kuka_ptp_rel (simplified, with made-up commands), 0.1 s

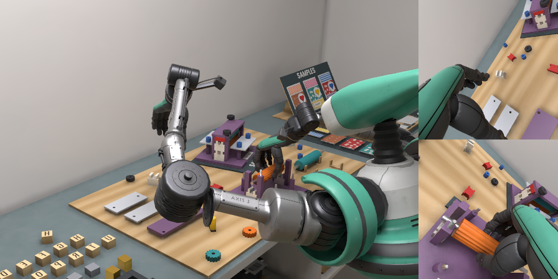R joints 96 35 -66 119 57 -93 59, 513 -21 903, 0 -2 -100, 96 29 0, 28, tips 15 25 124, 21 68 125, 4 68 126, -13 68 122, -27 64 109. L joints 132 62 -85 97 92 -82 22, 578 260 1050, -1 0 -100, -97 26 1, 96, tips 15 12 123, 21 -106 124, 4 -106 125, -13 -107 122, -28 -104 102. Torso joints 123. Base. Camera -527 974 1566, 75 -56 -37, -59 -81 2

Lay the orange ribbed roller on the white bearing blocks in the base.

R: PTP_REL {A1 0.03, A2 -0.38, A3 -0.28, A4 -0.42, A5 -0.06, A6 -0.47, A7 0.30}
R: GRIP(13.0)
